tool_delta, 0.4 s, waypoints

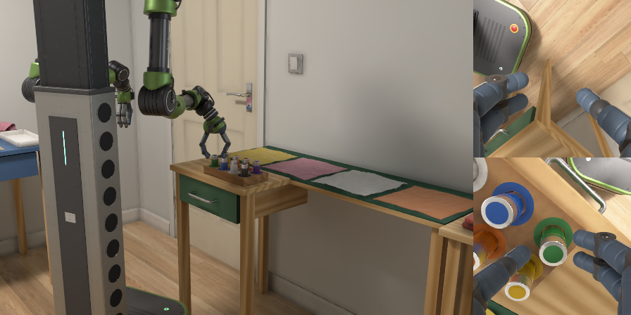R -86 476 1982, 0 100 -4, -100 0 9, 40, tips 0 -29 146, 12 28 147, -12 27 146. L -476 384 2183, 0 100 0, 14 0 99, 45, tips 0 32 146, 12 -30 147, -12 -30 147. Base. Camera 1337, 0 24 97, 100 0 0

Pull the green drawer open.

R502500448499496511500t500500500i500500500m500500500 L500500500500500500501t500500500i500500500m500500500
